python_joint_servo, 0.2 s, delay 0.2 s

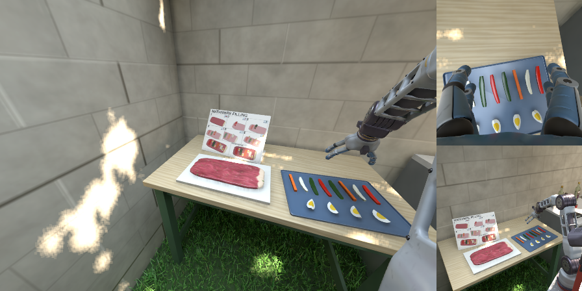R joints 38 24 99 6 25 72, 842 -408 178, 45 -29 -85, -44 -90 7, 126, tips 18 -74 147, 18 74 147, -18 74 147, -18 -74 147. Torso joints 360. Base. Camera 321 186 511, 89 -4 -46, -4 -100 0
arm.servo_j([0.662, 0.416, 1.729, 0.113, 0.441, 1.254])
arm.gripper.move(0.126)
arm.move_thumb(0.018, -0.074, 0.147)
arm.move_index(0.018, 0.074, 0.147)
arm.move_middle(-0.018, 0.074, 0.147)
arm.move_ring(-0.018, -0.074, 0.147)
torso.move(0.360)
base.move(0.000, 0.000, 0.000)

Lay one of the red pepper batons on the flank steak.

arm.servo_j([0.625, 0.544, 1.614, 0.224, 0.613, 1.042])
base.move(0.000, 0.000, -0.001)
